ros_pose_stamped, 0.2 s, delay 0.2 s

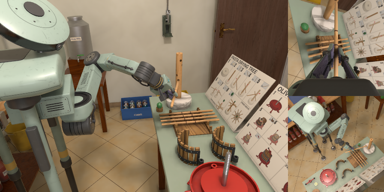R 671 77 180, 65 33 -68, 75 -42 51, 11. Base. Camera 302 -783 648, 22 86 -45, 96 -28 -5
pose: {position: {x: 0.6712, y: 0.0772, z: 0.1795}, orientation: {x: 0.747, y: 0.533, z: 0.392, w: 0.061}}
gripper: {position: 0.0107}
base: {forward: 0.0000, left: 0.0000, turn_left: 0.000}

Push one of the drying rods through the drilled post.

pose: {position: {x: 0.6838, y: 0.1019, z: 0.1785}, orientation: {x: 0.748, y: 0.533, z: 0.391, w: 0.062}}
gripper: {position: 0.0003}
base: {forward: 0.0000, left: 0.0002, turn_left: 0.000}
